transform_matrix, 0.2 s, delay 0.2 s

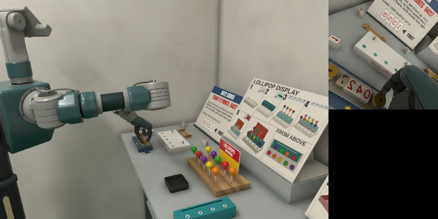R 513 -111 853, 0 -1 -100, 84 -54 0, 10, tips 15 30 124, 16 64 125, 7 44 63, -10 41 57, -22 42 51. Base. Camera -280 -936 1377, 72 62 -31, 65 -76 -4
matrix: 0.539 0.842 -0.002 0.513 0.842 -0.539 -0.005 -0.111 -0.006 0.001 -1.000 0.853; gripper: 0.010; thumb: 0.015 0.030 0.124; index: 0.016 0.064 0.125; middle: 0.007 0.044 0.063; ring: -0.010 0.041 0.057; little: -0.022 0.042 0.051
base: 0.000 0.000 0.000

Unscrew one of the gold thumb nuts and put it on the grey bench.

matrix: 0.540 0.842 -0.007 0.507 0.842 -0.540 0.001 -0.119 -0.003 -0.006 -1.000 0.864; gripper: 0.000; thumb: 0.016 0.037 0.122; index: 0.017 0.056 0.123; middle: 0.007 0.045 0.062; ring: -0.011 0.042 0.056
